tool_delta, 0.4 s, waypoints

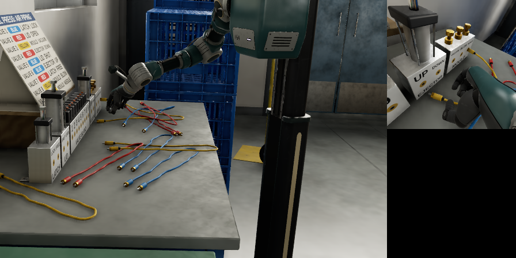R -316 454 1715, -40 90 -17, -39 0 92, 13, tips 17 27 106, 17 67 107, 7 43 74, -10 40 66, -21 39 60. Base. Camera 492, 1 28 96, 100 -5 0

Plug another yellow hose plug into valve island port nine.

R505499551501499497501t500500500i500500500m500500499r500500500l500500500 B500500500
